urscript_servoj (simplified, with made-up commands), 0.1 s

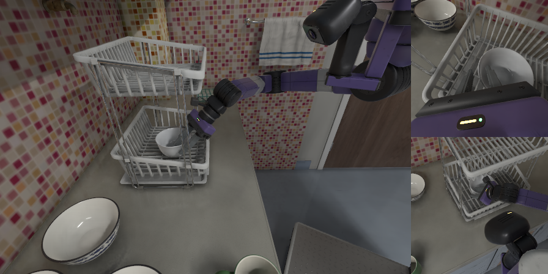R joints 32 75 -87 116 -130 63 20, 854 294 105, 49 51 -71, 85 -47 25, 36. Torso joints 432. Camera 457 750 531, 44 -71 -54, -86 -51 -4
servoj([0.5648, 1.3044, -1.5213, 2.0190, -2.2740, 1.1032, 0.3429])
rq_move(172)
set_torso([0.432])

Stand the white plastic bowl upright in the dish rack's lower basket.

servoj([0.5930, 1.3084, -1.5160, 2.0592, -2.2722, 1.1133, 0.3497])
